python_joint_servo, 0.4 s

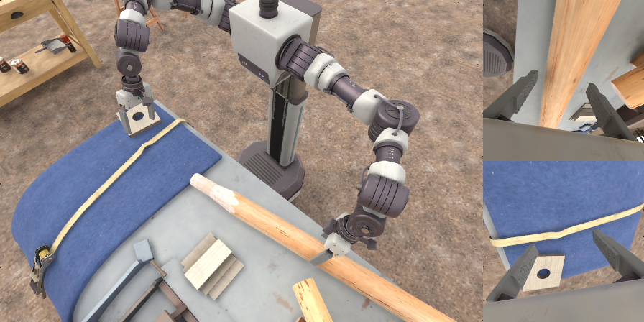R joints 123 17 -114 87 -66 17 -126, 614 -79 174, 30 9 -95, 90 31 31, 104. L joints 138 81 -136 66 -78 18 0, 436 640 70, 32 -13 -94, 92 27 28, 91. Torso joints 796. Camera 694 645 875, -30 -42 -85, -76 65 -6
right.servo_j([2.145, 0.293, -1.985, 1.520, -1.152, 0.304, -2.207])
right.gripper.move(0.104)
left.servo_j([2.403, 1.408, -2.373, 1.145, -1.358, 0.321, -0.007])
left.gripper.move(0.091)
torso.move(0.796)

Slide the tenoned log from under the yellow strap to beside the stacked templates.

right.servo_j([2.144, 0.294, -1.986, 1.523, -1.151, 0.302, -2.206])
left.servo_j([2.114, 1.426, -2.177, 1.170, -1.242, 0.304, 0.033])
torso.move(0.797)
